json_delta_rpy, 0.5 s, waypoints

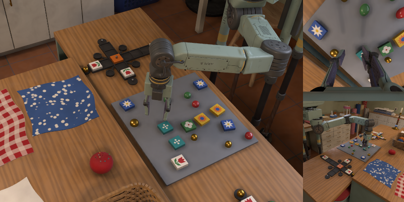R 759 50 65, 0 0 -100, -60 80 0, 48. Camera 1446 625 1054, -52 -45 -73, -70 72 5

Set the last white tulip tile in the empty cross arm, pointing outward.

{"arm": {"position": {"x": 64.1, "y": 160.5, "z": -7.6}, "rotation": {"roll": 0.3, "pitch": -0.1, "yaw": 35.0}}}
